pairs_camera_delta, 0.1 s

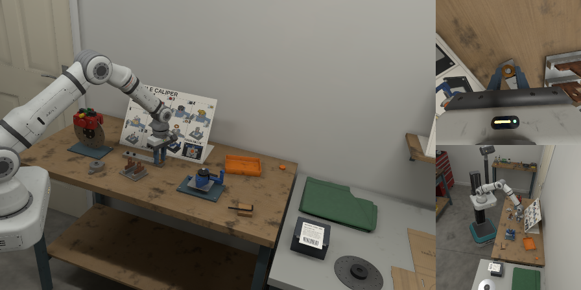R -255 64 1568, -10 88 47, -62 32 -72, 29. Base. Camera 852, 10 -88 -47

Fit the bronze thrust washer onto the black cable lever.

position x=+0 y=-2 z=-1 grip=-29
